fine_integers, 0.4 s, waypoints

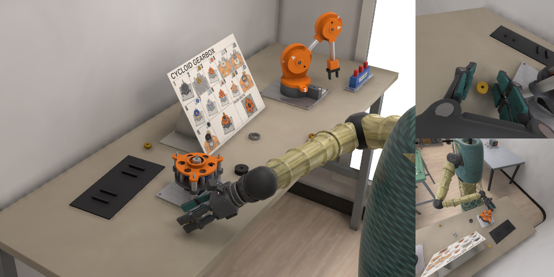R 668 45 883, 72 38 -58, 47 -88 0, 46. Base. Camera -121 1034 1888, 51 -69 -51, -80 -60 1
66773,4463,88349,-25342,-6265,-13061,4598,0,0,0

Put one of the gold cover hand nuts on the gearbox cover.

66768,4437,88377,-25343,-6268,-13062,0,-1,0,-4
